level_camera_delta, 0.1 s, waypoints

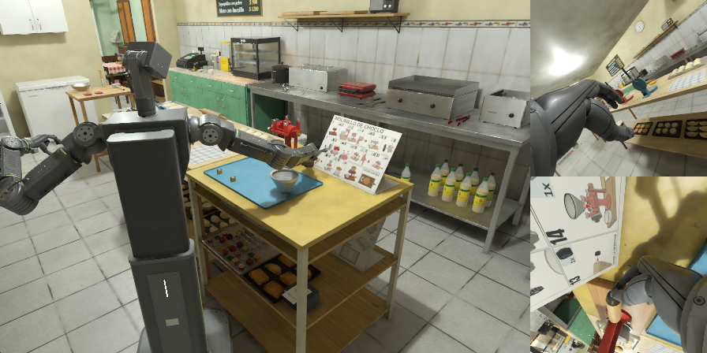R 217 703 1752, 2 -1 100, -1 100 1, 0, tips 13 37 103, 14 44 105, 5 37 56, -8 35 50, -18 34 45. L -939 509 1453, 26 75 61, -10 65 -76, 45, tips 12 -10 105, 20 -68 105, 5 -68 105, -9 -34 56, -18 -32 50. Base. Camera 765, -1 42 91, 100 3 0

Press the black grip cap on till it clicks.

R498500504501499500501t501516494i504485492m500500499r500501498l500501498 L500500501500499500501t500500500i500500500r500500499l500500500 B500500501
